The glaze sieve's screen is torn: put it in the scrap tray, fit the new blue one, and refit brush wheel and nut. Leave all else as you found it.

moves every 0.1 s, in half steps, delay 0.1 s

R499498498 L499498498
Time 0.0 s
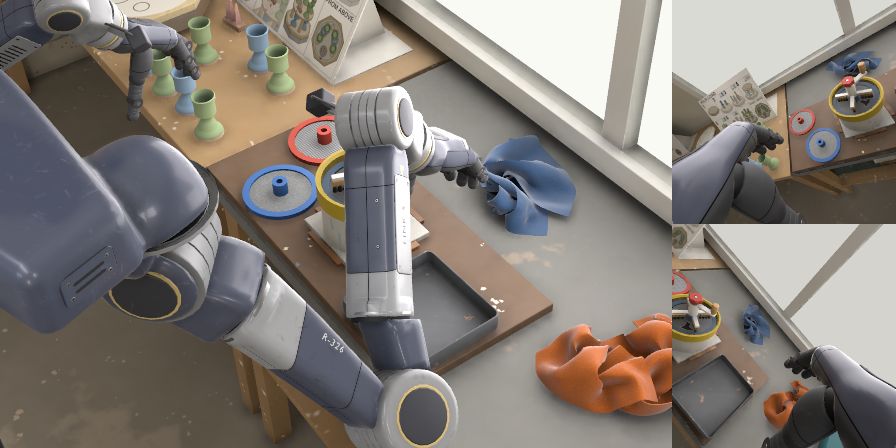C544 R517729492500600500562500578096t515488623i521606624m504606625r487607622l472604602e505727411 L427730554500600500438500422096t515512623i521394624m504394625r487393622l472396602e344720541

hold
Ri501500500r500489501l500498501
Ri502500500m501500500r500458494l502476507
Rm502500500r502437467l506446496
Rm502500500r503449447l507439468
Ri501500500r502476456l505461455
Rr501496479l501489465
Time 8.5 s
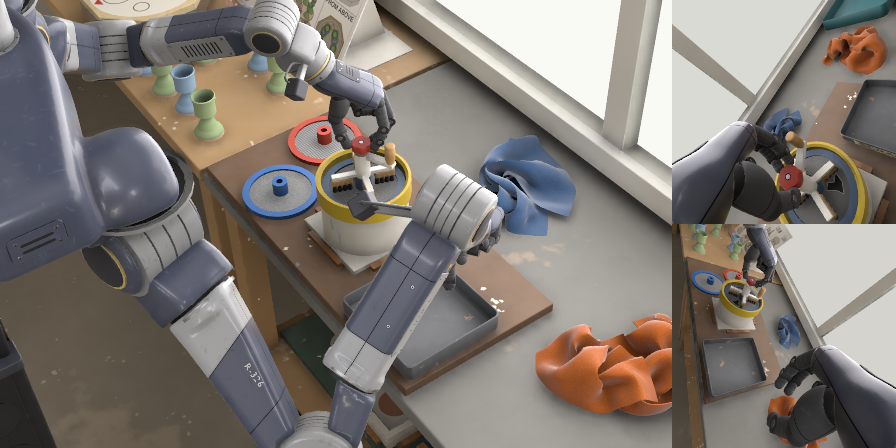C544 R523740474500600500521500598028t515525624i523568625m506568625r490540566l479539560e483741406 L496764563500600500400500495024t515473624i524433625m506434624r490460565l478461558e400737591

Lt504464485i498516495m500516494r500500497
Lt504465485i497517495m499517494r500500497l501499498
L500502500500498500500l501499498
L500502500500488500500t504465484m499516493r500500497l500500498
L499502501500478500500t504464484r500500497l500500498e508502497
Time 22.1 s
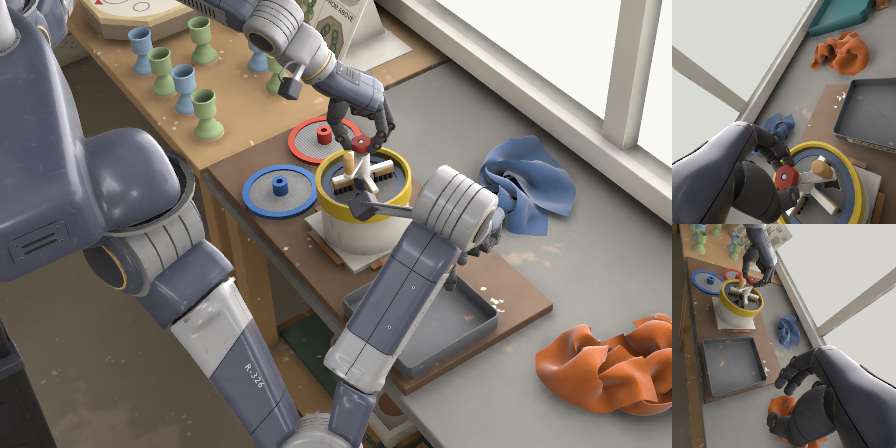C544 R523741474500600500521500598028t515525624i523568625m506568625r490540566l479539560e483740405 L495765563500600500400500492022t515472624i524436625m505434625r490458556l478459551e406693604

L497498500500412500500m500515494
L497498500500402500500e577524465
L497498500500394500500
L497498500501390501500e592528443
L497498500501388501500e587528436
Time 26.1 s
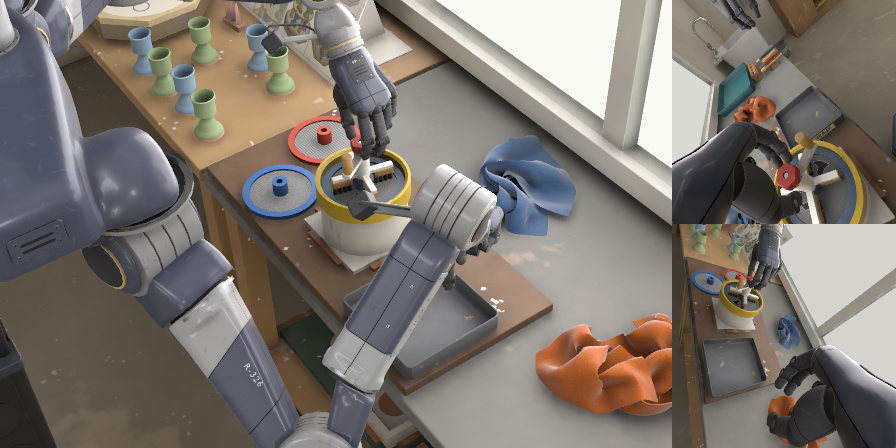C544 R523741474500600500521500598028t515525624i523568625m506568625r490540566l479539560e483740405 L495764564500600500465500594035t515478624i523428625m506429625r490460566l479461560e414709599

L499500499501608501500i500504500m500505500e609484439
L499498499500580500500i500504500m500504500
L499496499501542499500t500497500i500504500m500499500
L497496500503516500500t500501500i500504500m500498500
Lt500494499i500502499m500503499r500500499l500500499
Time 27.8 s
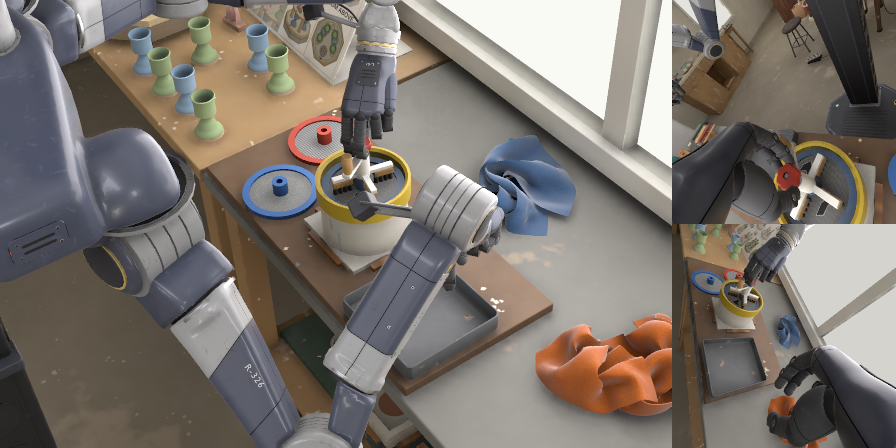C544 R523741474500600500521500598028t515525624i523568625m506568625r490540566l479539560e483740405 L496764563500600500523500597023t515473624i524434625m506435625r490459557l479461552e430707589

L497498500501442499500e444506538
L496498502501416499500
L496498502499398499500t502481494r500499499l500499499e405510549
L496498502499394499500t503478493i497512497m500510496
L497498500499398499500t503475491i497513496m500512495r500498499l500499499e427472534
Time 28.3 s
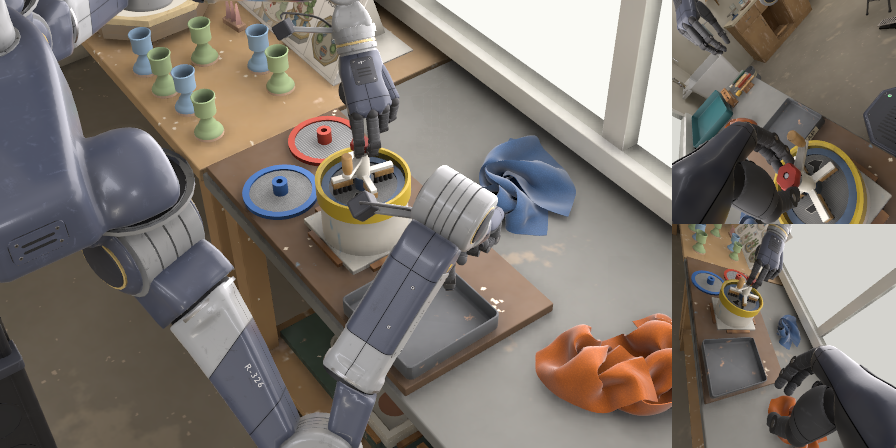C544 R523741474500600500521500598028t515525624i523568625m506568625r490540566l479539560e483740405 L496764563500600500454500589022t515472624i524434625m506435625r490458556l478459551e409708601

L497498500501414499500t503474491i497514496
L497498500501428499500e477448514
L499498499500434500500
L499498499500438500500t503479493i499512496m500510496e510432501
L497498497499440499500t503482495i499510497m500508497
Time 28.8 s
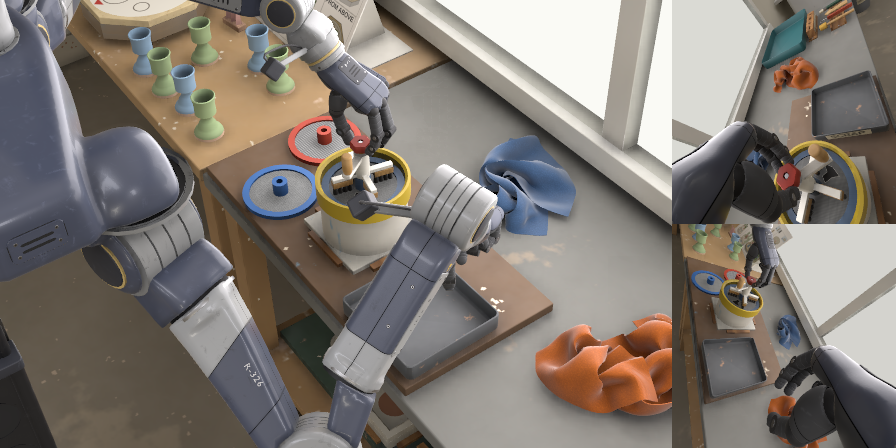C544 R523741474500600500521500598028t515525624i523568625m506568625r490540566l479539560e483740405 L495764563499600500406499534022t515472624i523435625m506436625r490457556l478459551e403693605

L497498497499442499500e519466493
L497498497500440500500t503479493i498511496m500510496
L497498497500430500500t504476492i498512496m500511495
L497498497500418500500t504474491i498514496m500512495
Re500500503 L500498497500408500500e568524472
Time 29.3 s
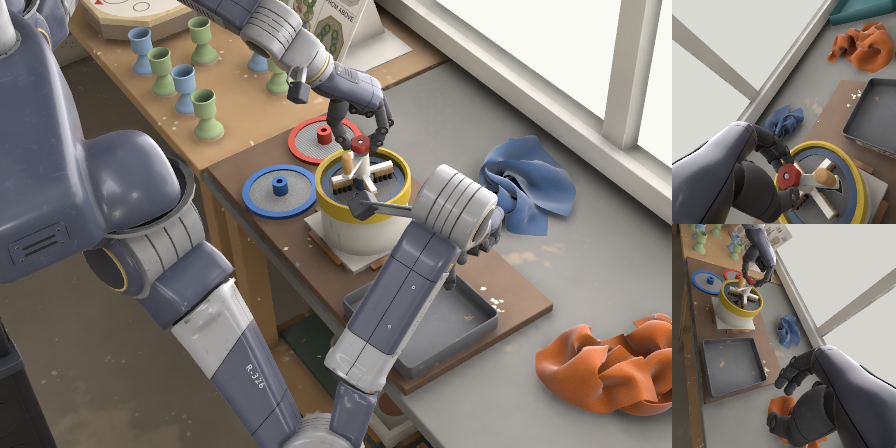C544 R523741474500600500521500598028t515525624i523568625m506568625r490540566l479539560e484741405 L495764563500600500403500475022t514472624i524435625m506436625r490457556l478459551e410692603

L500498497500398500500
L500498497500390500500t505474491e595524445
L499498499500388500500
L499498499501388501500e580534435
L497498497500388503500e577522429
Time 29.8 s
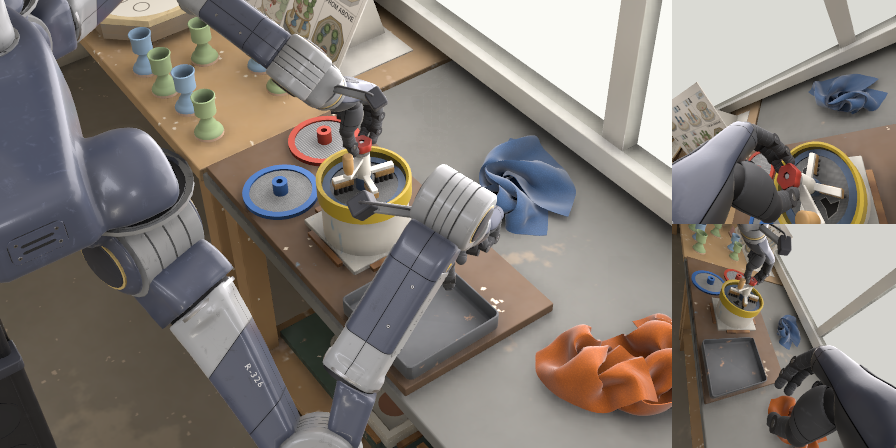C544 R523741474500600500521500598028t515525624i523568625m506568625r490540566l479539560e483740405 L496764563501600500458500409022t514473624i525435625m507436625r490457556l478459551e428698592

L496498499500390503500e571488430
L496498499500390503500e562464432
L496498499499398501500e549468439
L496498499499416501500e536482451
L496498499499440501500t503485496i498507498m499507498e522494466
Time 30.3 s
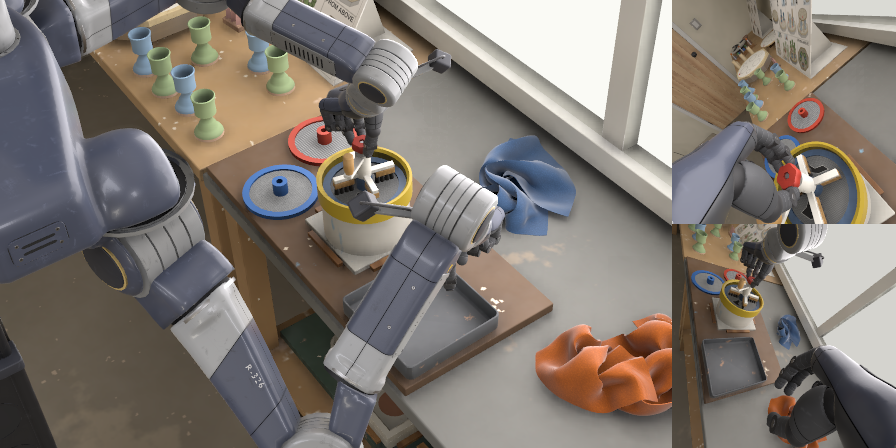C544 R523741474500600500521500598028t515525624i523568625m506568625r490540566l479539560e484741405 L496764563501600501561500420022t515472624i525435625m507436625r490457556l478459551e446694573

L496498499497464500500t500499500i500501500m500501500
L494498500t500501500i500499500m500499500
L494498500499502501500t500502500i500498500m501497500
L496498499500522500500t500503500i500496500m500496500
L497498500500546500500t500504500i500495500m500495500r500501502l500501501
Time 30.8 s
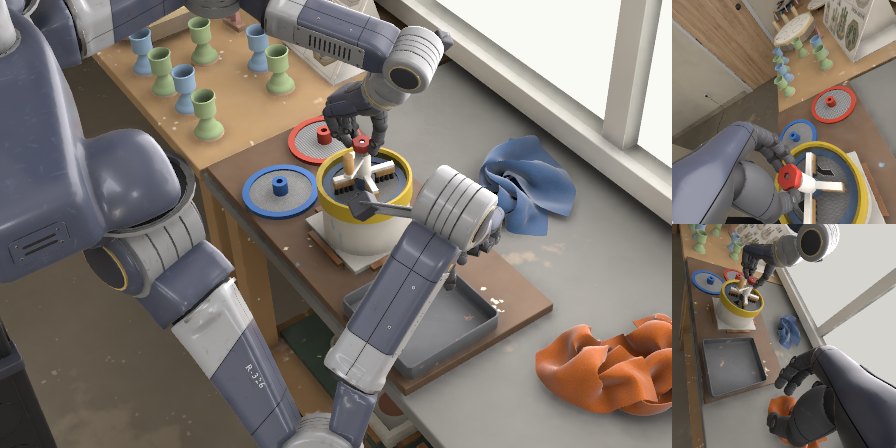C544 R523741474500600500521500598028t515525624i523568625m506568625r490540566l479539560e484741405 L496764563500600500575500433027t515475624i525433626m507433625r490457556l478459551e447694572

L497500500500568500500m500496500r500502504l500501503e486474522
L496500502500590500500t501502500i499498500r500504505l501502506
L496498502500604500500r500502506e464462546
L494498500500608500500r500500504e457460548
L496498499500608500500r500499503l500500502
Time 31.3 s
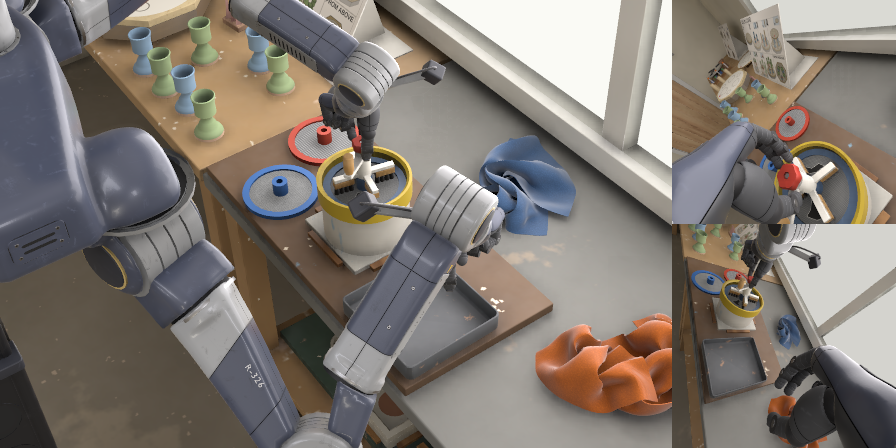C544 R523741474500600500521500598028t515525624i523568625m506568625r490540566l479539560e483740405 L496764563500600500505500400035t515479624i524428626m507429625r490460562l479461556e439684582

L496500499500608500500r500500502l500500502e435464554
L497498500500608500500t500499500r500500502
L496498502500608500500r500500502l500500502e421474552
L496498502499604499500e422476545
L496498502497596500500
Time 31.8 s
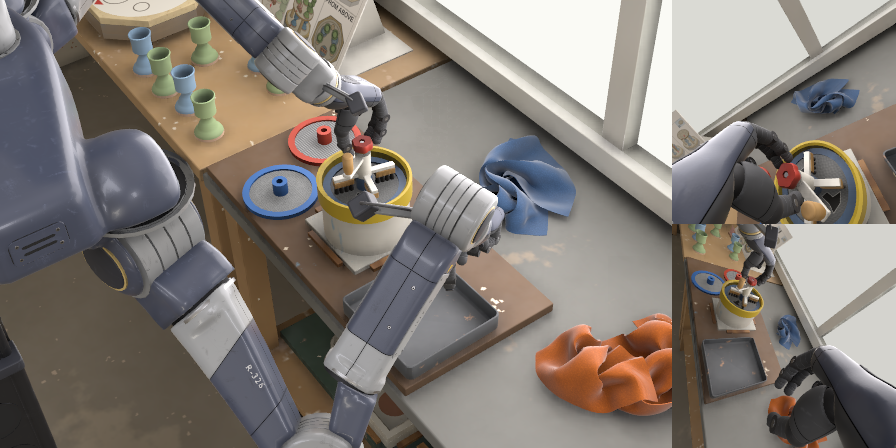C544 R523741474500600500521500598028t515525624i523568625m506568625r490540566l479539560e483740405 L495764563499600501417500445034t515478624i524428626m507429625r490459565l478461559e419676596

L496500502497588500500l501500500e451470515
L499498501499568499500e480456495
L501496501499548499500
L501498499499540499500m499500500
L500498500499538499500e486520512
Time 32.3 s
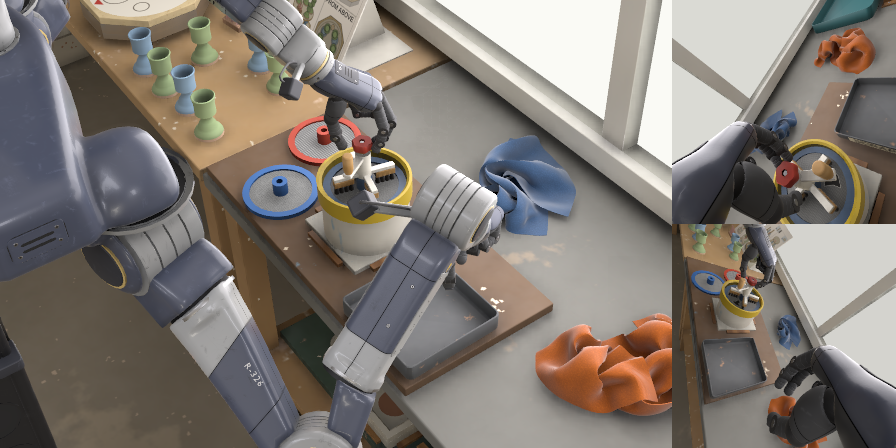C544 R523741474500600500521500598028t515525624i523568625m506568625r490540566l479539560e483740405 L495764563499600500400499508035t515478624i524428626m507428625r490459566l479461559e413668597

L500498503501538499500e469558531
L497500503501542499500e462598539
L497500503500552500500e462622533
L499500501500558500500e474632517
L499498499500562500500m501500500e492620500
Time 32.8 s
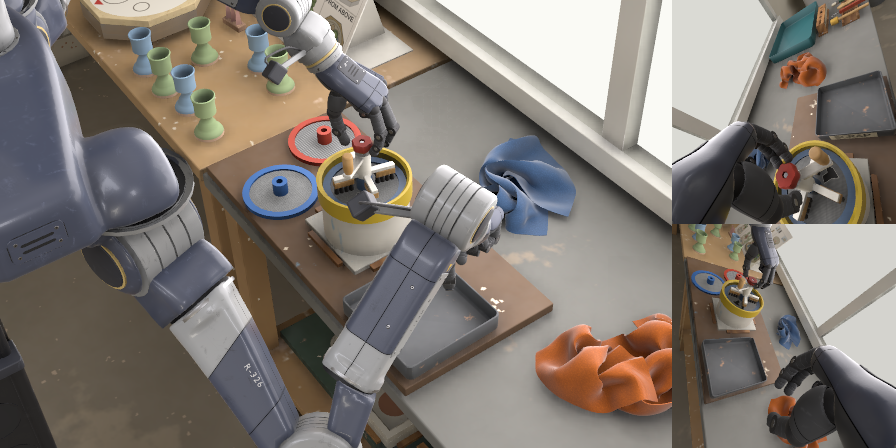C544 R523741474500600500521500598028t515525624i523568625m506568625r490540566l479539560e484741405 L495764563500600500413500549035t515478624i524428626m506428625r490459566l479461559e404693605

L497498500500576500500e525604482
L497502500501596501500
L499502499501608501500
L499498499500610500500t500499500i500503500m500502500
L497498497500598500500t500495500i500506500m500505500e598484445
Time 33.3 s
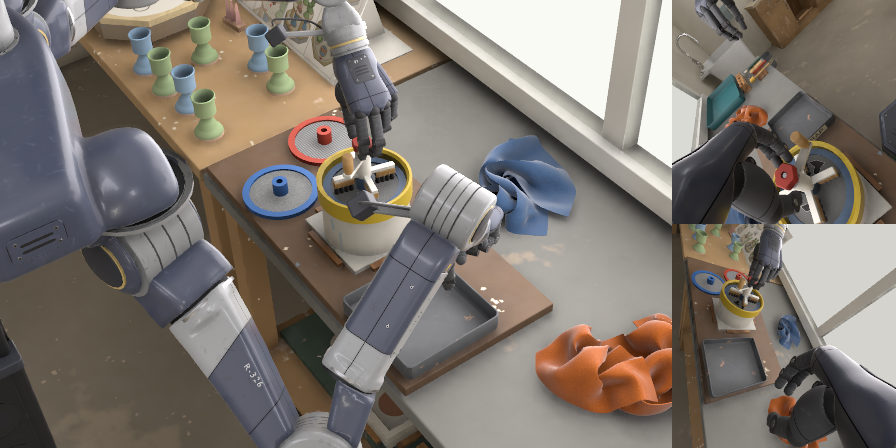C544 R523741474500600500521500598028t515525624i523568625m506568625r490540566l479539560e483741405 L495764563500600499478501598035t515478624i524428626m507428625r490459566l479461559e420709596

L499498499503580500500i500506500
L499496499503554500500t500496500i500506500m500505500
L497498500503530500500t500499500i500502500m500501500
L497498500501508499500t500488497i499506498m499505498r500500499l500500499
L499498501500492500500t501477493i499510496m499509496r500500497l500500497
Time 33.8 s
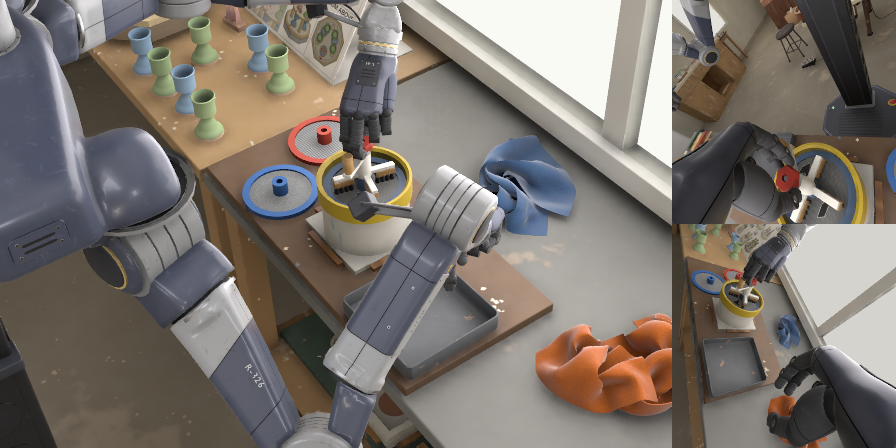C544 R523741474500600500521500598028t515525624i523568625m506568625r490540566l479539560e483740405 L496764563500600499531501595026t516475625i524435626m507433626r490459566l479461559e432706588

L497500500500472500500t502472490i498513495m499512495e478502518
L497498500500448500500r500500497
L497498500501424499500i498513496m500513495r500500497l501499498
L497498500501404499500t502474491l501499498e411512551
L497498500500394500500r500500497l501499498
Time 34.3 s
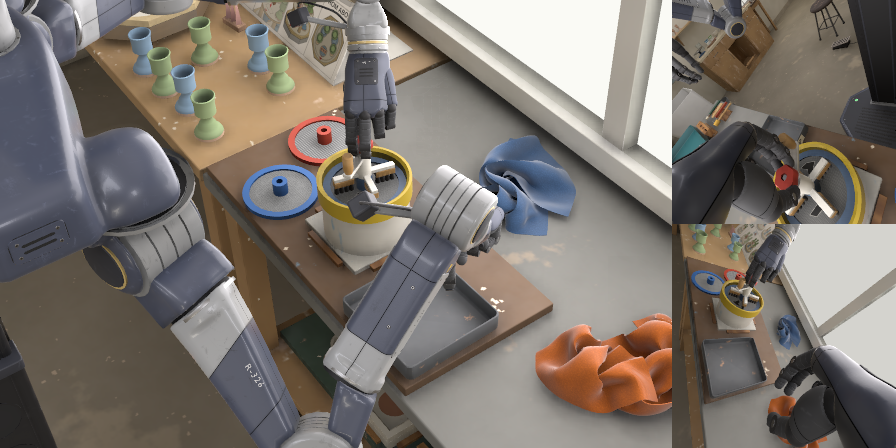C544 R523741474500600500521500598028t515525624i523568625m506568625r490540566l479539560e483741405 L495764563500600500485500599021t516472624i524437625m506434625r490459561l479460556e416708598

L499498501500394500500m499514495l500500498e418486537
L499498501499406499500r500499497l500500498e442458529
L497498503500422497500
L497498503501432499500r500499498l500499498
L497498503500436500500
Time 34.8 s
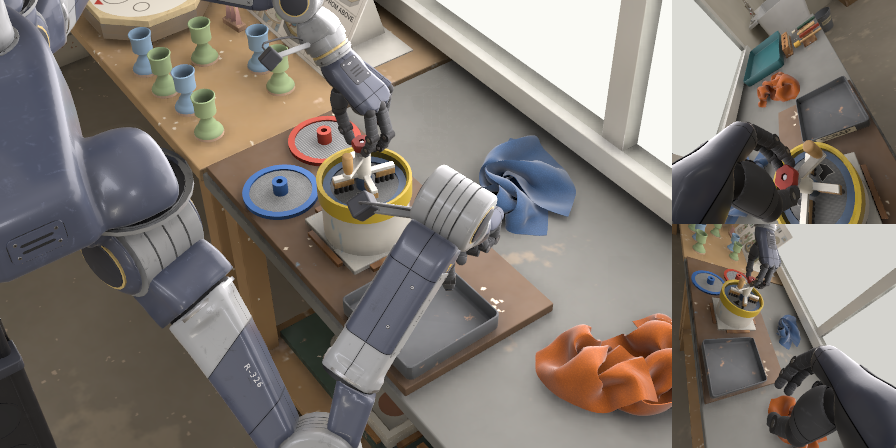C544 R523741474500600500521500598028t515525624i523568625m506568625r490540566l479539560e483740405 L495764563500600500415500552021t515472624i524437625m506433625r490459558l479460553e402699605

Re501500501 L496498502500436500500t502476492i498512496m500513495r499499498e504470501
L497498500500436500500
L497498500500436500500
L497498500500430500500t503477492i497511496m499513495r500499499l500499499
L497498500500418500500t503478492
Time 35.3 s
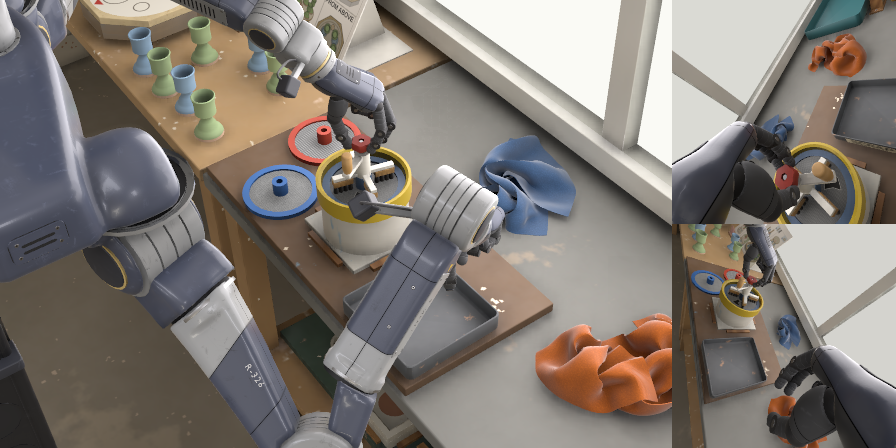C544 R523741474500600500521500598028t515525624i523568625m506568625r490540566l479539560e483740405 L495764563500600500400500501021t515471624i525437625m507433625r490458556l478459551e404695605

L497498500500408500500e562524475
L497498500501400501500t502477492i498512496
L497498500501392501500t502475491i498514495m499514494e594522450
L497498500500390500500
L496498499499390501500e583528435
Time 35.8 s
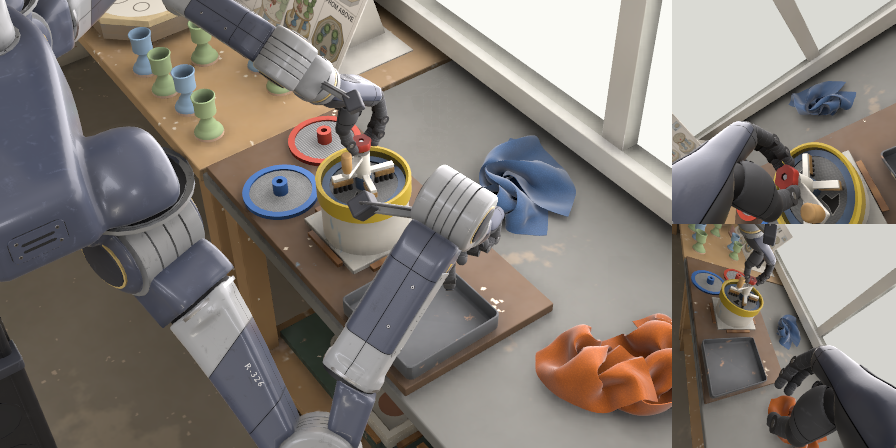C544 R523741474500600500521500598028t515525624i523568625m506568625r490540566l479539560e483741405 L496764563501600500444500417021t516471624i524437625m506434625r490457555l478458550e426703593

L494498500500390503500e579514431
L493498499500390503500e574480432
L494498500501390501500e565452437
L496498499500396500500e552452442
L496498499500412500500e540466450
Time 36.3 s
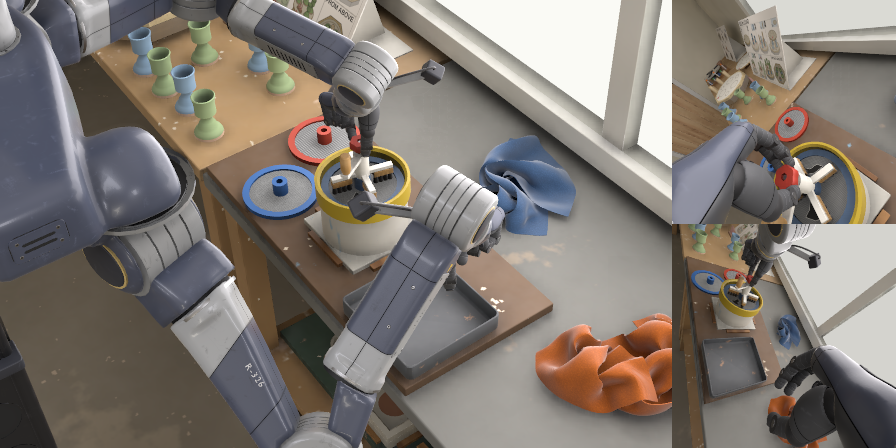C544 R523741474500600500521500598028t515525624i523568625m506568625r490540566l479539560e483740405 L496764563500600500534500406021t516472624i524437625m506434625r490457555l478458550e442700579

L496498499500434500500t501483495i499509498m500509497e526474462
L497498497499462499500t500496499i500502499m500502499
L497498497499482499500t500501500i500499500m500499500
Lt500502500i499498500m500498500
Lt500503500i499497500m500497500
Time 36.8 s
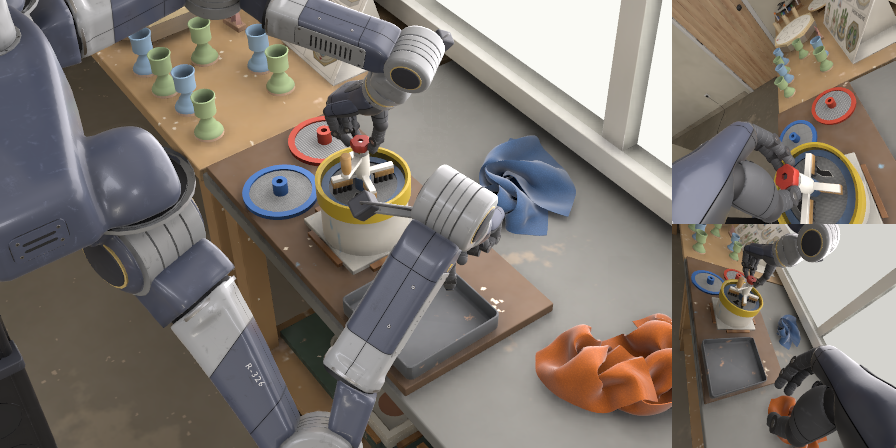C544 R523741474500600500521500598028t515525624i523568625m506568625r490540566l479539560e483740405 L496764563500600501578501437025t516473624i525435625m506432625r490457555l478458550e448695571

Lt500505500i499495500m500496500r500500501l500500501
Lt499505500i500495500m500496500r500502504l500502504
Lt499503500i500496500m500499500r500503505l501503504
Li500498500r500502506l500501503
L496500504l501502503
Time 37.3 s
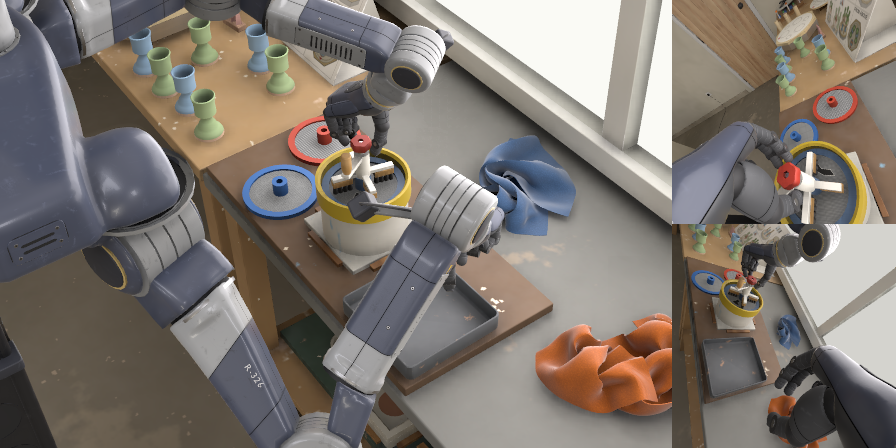C544 R523741474500600500521500598028t515525624i523568625m506568625r490540566l479539560e483740405 L496764563500600500578500437035t516478624i524428626m506427625r490459559l478460554e448695571

Li500501500l501502503
Lr500500502l501501503
L497500500r500500502
Lr500500502
Lr500500502l500500501
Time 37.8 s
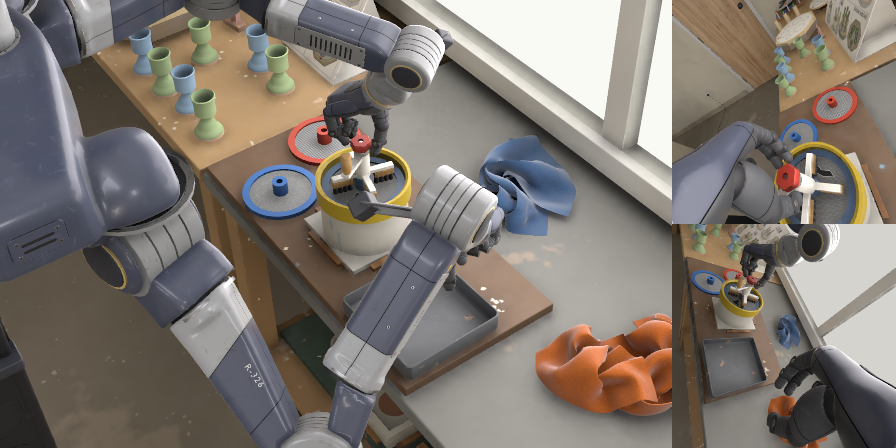C544 R523741474500600500521500598028t515525624i523568625m506568625r490540566l479539560e483740405 L496764563500600500577500437035t515478624i524429625m506428625r490460564l479461558e447695571

L497498500500532500500l500500501
L497498500500576500500l500500501e484472526
L497498500500600500500
L496498499500608500500e467458543
L496498499500608500500
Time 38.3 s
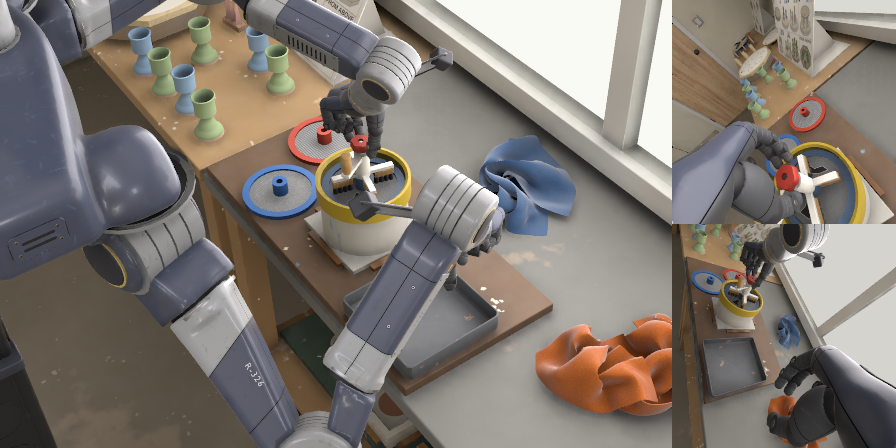C544 R524741474500600500521500598028t515525624i523568625m506568625r490540566l479539560e483740406 L496764563500600500540500408035t515478624i524429625m506428625r490460566l479461559e444690577

L496498499500608500500e446460554
L496498499499608499500
L496500499500608500500e428466556
L494500500500608500500
L494498500499608499500e416474548
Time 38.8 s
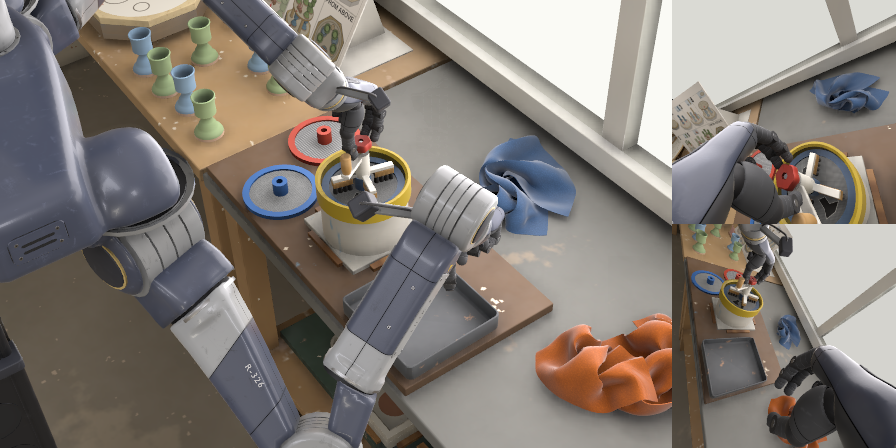C544 R523741474500600500521500598028t515525624i523568625m506568625r490540566l479539560e483741405 L496764563499600501433500426035t515478624i524429625m506428625r490460566l479461559e424679594

L496498502499596499500
L497498500499580499500e451476518
L497500500499570501500e476460500
L499498501500562500500e491454489
L501496501499550499500
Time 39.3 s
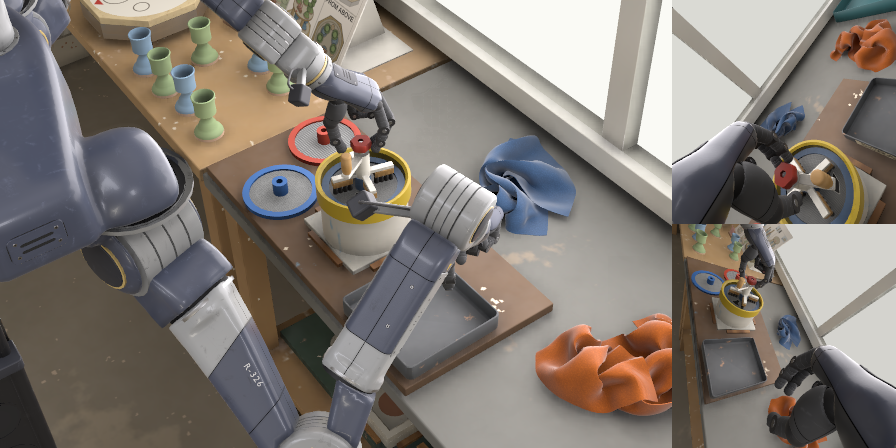C544 R523741474500600500521500598028t515525624i523568625m506568625r490540566l479539560e483741405 L494764563499600501400499498035t515478624i524429625m506428625r490460566l479461559e413669597

L501496501499542499500e488516511
L500498503500540497500e466562534
L497500503499540499500e462594539
L497500503500544500500e463608532
Re503500503 L497500500501556501500e475626518
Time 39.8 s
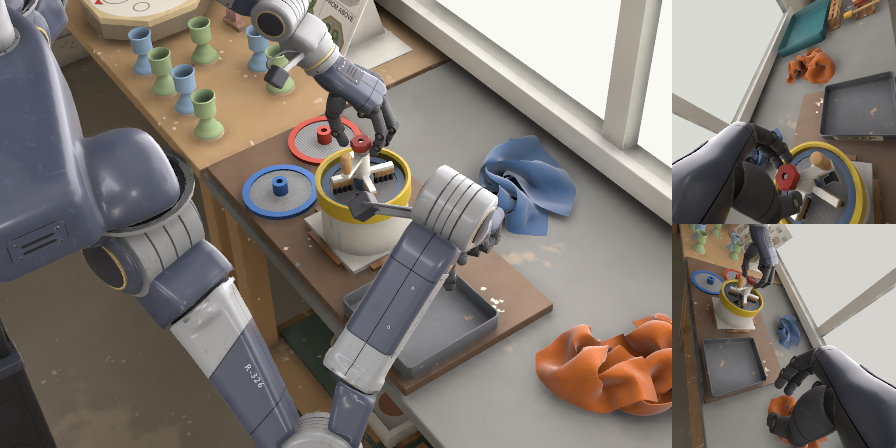C544 R523741474500600500521500598028t515525624i523568625m506568625r490540566l479539560e483741405 L495764563500600500407500538035t515478624i524429625m506428625r490460566l479461559e405685604

L497498500500568500500e490630502
L497498500500576500500e518614484
L499502501501590499500
L497502500501604501500t500496500i500505500m500505500
L499500499501610501500
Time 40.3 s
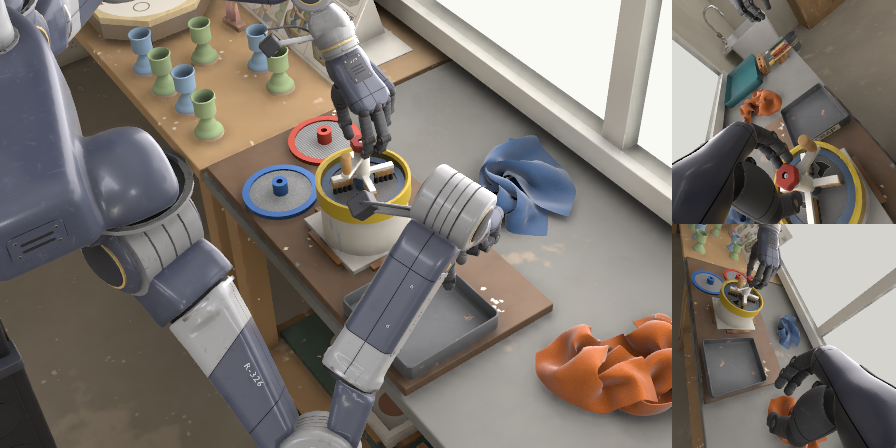C544 R523741474500600500521500598028t515525624i523568625m506568625r490540566l479539560e483741406 L495764563500600500447500585035t515478624i524429625m506428625r490460566l479461559e409708601

L500498497500600500500t500496500i500506500m500502500
L499498499500564500500t500496500i500505500m500499500e569484460
L497498500503528500500t499500500
L496498502503504500500t500490498i499505498m500506498r500500499l500499499
L496498502501486501500t501480494i498510496m500512496r500500497l501499498
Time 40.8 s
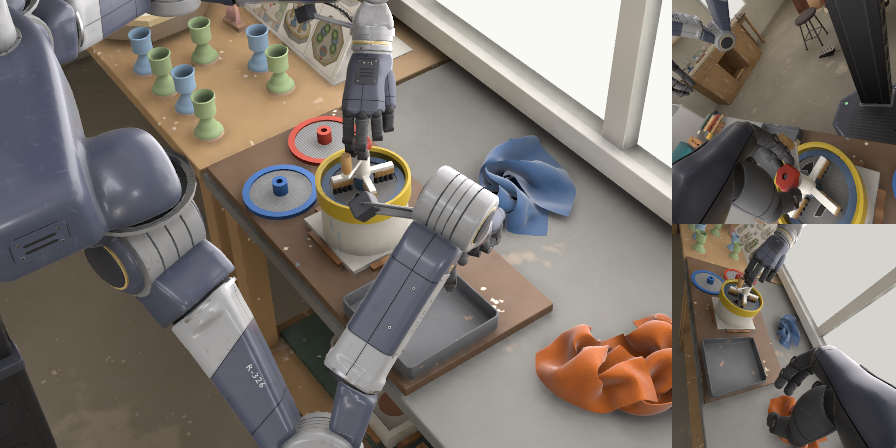C544 R524741474500600500521500598028t515525624i523568625m506568625r490540566l479539560e483741406 L495764563500600499515501599027t516475624i524435626m506430626r490460566l479461559e427707591

L499498501500464500500t502472490i498513495m500515494l501499497
L499498501501442499500t502474491r500500497e445508534
L497498500501416499500t502483495i499510497m499509497r500500497l500500498
L496498502501400499500t502482495m499510497r500500497l500500498e410500543
L496496502499402499500t503479493i498511497m499512496r500500497l500500498
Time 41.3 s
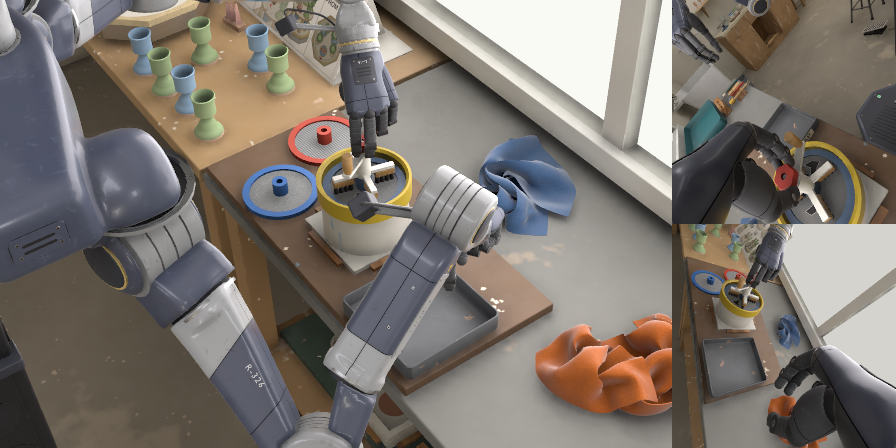C544 R523741474500600500521500598028t515525624i523568625m506568625r490540566l479539560e483741406 L495764563500600500473500596022t515472624i524436625m507434625r490460562l479460556e416709598

L499498501499410499500t504476491i497513496m500513495r500500497l500499498e441464527
L497498500500420500500t504474491m499514495l500499498
L497498500501432499500r500499498l500499498
L497498500501438499500r500499498l500499498e497440506
L496498502500440500500t503476492m500512495e514426499
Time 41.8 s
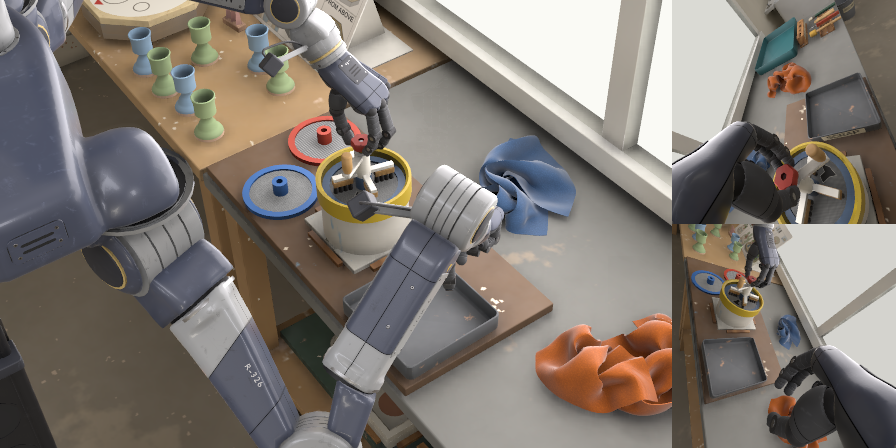C544 R523741474500600500521500598028t515525624i523568625m506568625r490540566l479539560e483741406 L495764563500600500409500542021t515472624i524436625m505434625r490459558l478459552e402696605

L496498502500440500500m500513495r500499499
L497498500500440500500t503475491
L496498499500440500500r499498499e522502493
Re504498496 L494498500501434501500
L496498502501416501500
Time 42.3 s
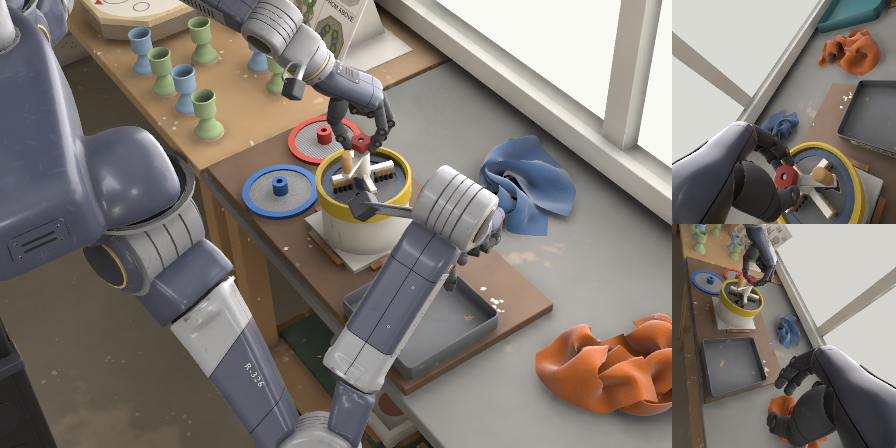C544 R523741474500600500521500598028t515525624i523568625m506568625r490540566l479539560e484741405 L495764563500600499401500486021t515471624i524436625m505434625r490458556l478458551e408690603

L499498501500400500500e575530468
L497498500500392500500
L497498500501390501500e593528444
L497498500501390501500
L496498502501390501500t502479493i498512496m500512495e579530434
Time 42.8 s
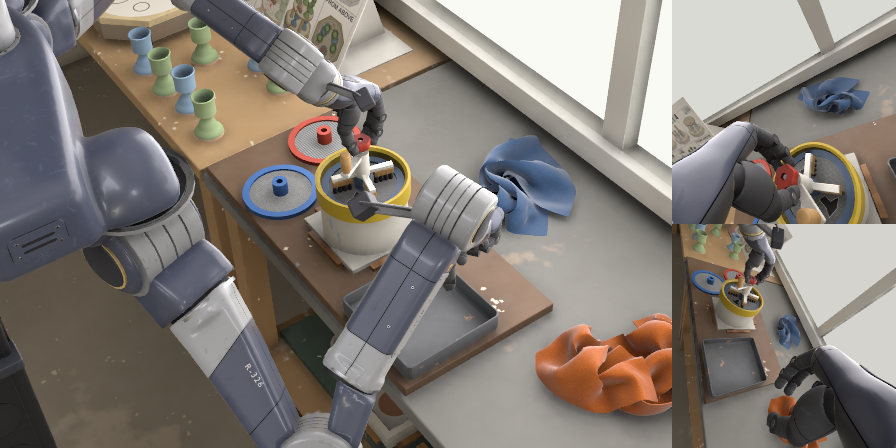C544 R523741474500600500521500598028t515525624i523568625m506568625r490540566l479539560e483740405 L496764563501600499445499416022t516472624i524436625m505434625r490457556l478458551e425697595

L494498500500390503500t502483495i499510497m500510496e570508434
L493498502500390503500t502482494e565478434
L493498502501390501500t502478493i498512497m500511496e560460433
L494498500501396501500t502475491i498513496m500512495e548462438
L496498499500412500500t502474491m500512495e533482452
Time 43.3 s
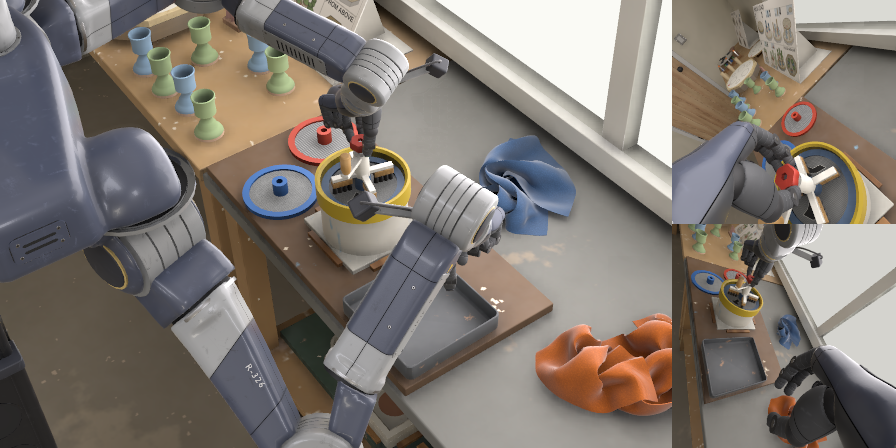C544 R524741474500600500521500598028t515525624i523568625m506568625r490540566l479539560e483740405 L496764563500600500546500411022t517472624i524436625m506435625r490457556l478458551e444696577

L496498499499436499500t501474491e520490469
L496496499499466499500
L496492499
L496492499
L496490499t501477492i497512496m500511496e504490496
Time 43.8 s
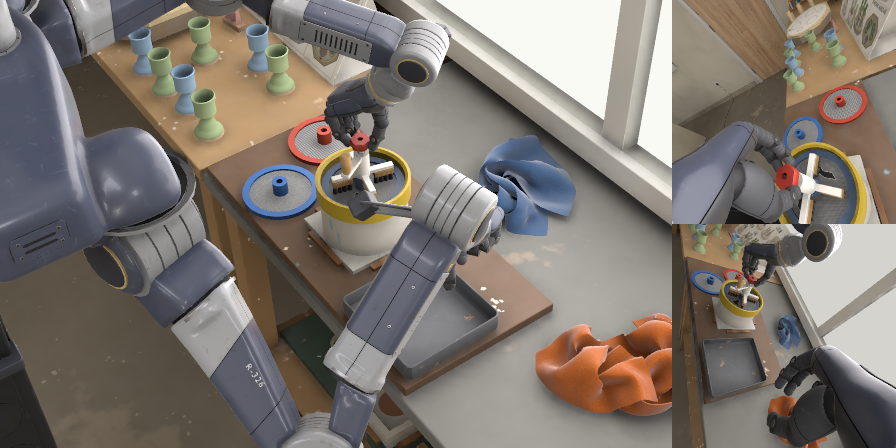C544 R523741474500600500521500598028t515525624i523568625m506568625r490540566l479539560e483740405 L496763563500600500583500444022t517472624i525436625m506435625r490457556l478458551e448692570

Lt501475491i497513495m500512495e501486496
hold
hold
Lm499513495
L496494499
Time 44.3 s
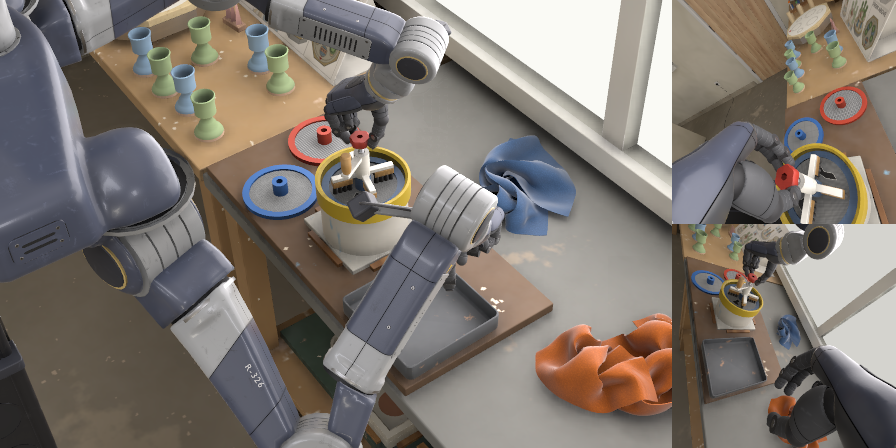C544 R523741474500600500521500598028t515525624i523568625m506568625r490540566l479539560e483740405 L496762563500600500583500444022t516472624i524436625m507434625r490457556l478458551e448690570

L496478499e504484496
L496462499e501468496
L497458500e502460491
L497466503500508500500t501482495i499508498m500509497e498462493
L499480501500532500500e494468500
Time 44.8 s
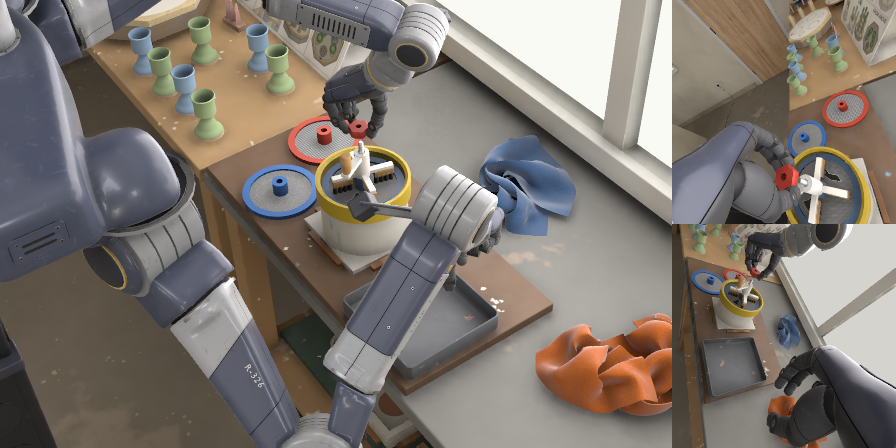C544 R523741474500600500521500598028t515525624i523568625m506568625r490540566l479539560e483740405 L496755563500600500582500443022t516472624i524437625m506435625r490457556l478458551e448682569

R496498507500498500500 L496494502500560500500e486468512
R489502527500494500500 L496498502500586500500t502481494i498510497m500510496
R480506552500492500500 L496498502500602500500t502478493m500511496
R471508577501486499500 L497498500500608500500t502475492i498512496m500512495
R467510594501482499500 L497498500500604500500t502474490i498513495m499513494
